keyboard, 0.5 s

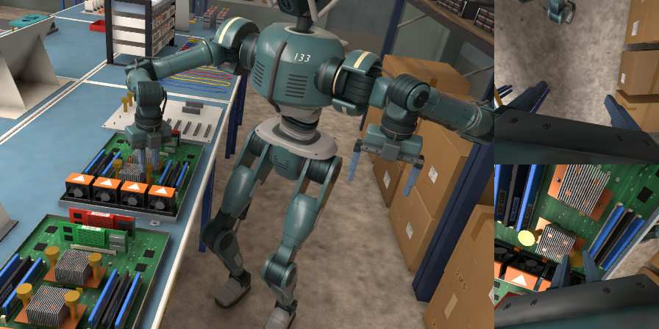R -196 606 978, 0 100 1, 82 0 57, 23. L 345 461 773, 0 100 0, 94 0 -34, 110. Base. Camera 679, 6 50 86, 99 -12 0

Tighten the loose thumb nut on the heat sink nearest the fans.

R> q41 z15
